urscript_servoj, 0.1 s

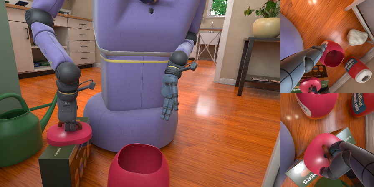R joints 9 34 -28 93 20 -72 32, 292 -326 236, -73 -6 -68, 68 -13 -72, 28, tips 16 19 105, 26 62 105, 7 63 105. L joints 7 7 -37 100 8 -38 158, 432 -15 346, 60 -78 -18, 11 -14 98, 26, tips 51 -88 63, 26 -130 84, 7 -130 84. Torso joints 11. Camera 925 -277 537, -90 32 -30, 32 95 4
servoj([0.1580, 0.6001, -0.4806, 1.6159, 0.3500, -1.2641, 0.5550]) # right
rq_move(168) # right
set_thumb([0.016, 0.019, 0.105]) # right
set_index([0.026, 0.062, 0.105]) # right
set_middle([0.007, 0.063, 0.105]) # right
servoj([0.1196, 0.1221, -0.6538, 1.7498, 0.1320, -0.6692, 2.7542]) # left
rq_move(174) # left
set_thumb([0.051, -0.088, 0.063]) # left
set_index([0.026, -0.130, 0.084]) # left
set_middle([0.007, -0.130, 0.084]) # left
set_torso([0.011])

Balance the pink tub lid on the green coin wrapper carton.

servoj([0.0996, 0.6269, -0.3425, 1.5449, 0.6546, -1.1024, 0.4810]) # right
rq_move(139) # right
set_index([0.026, 0.072, 0.108]) # right
set_middle([0.007, 0.072, 0.108]) # right
servoj([0.1195, 0.1220, -0.6535, 1.7513, 0.1315, -0.6704, 2.7543]) # left
rq_move(175) # left
set_thumb([0.052, -0.088, 0.064]) # left
set_index([0.026, -0.130, 0.085]) # left
set_middle([0.007, -0.130, 0.085]) # left
